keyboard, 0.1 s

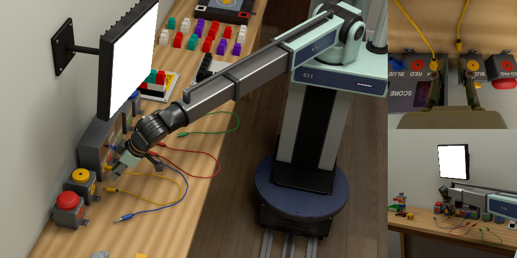R -190 1271 1293, -51 85 8, -15 0 -99, 26. Base. Camera 2120, 3 64 77, 100 -4 0

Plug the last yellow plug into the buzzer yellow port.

> f2 s1
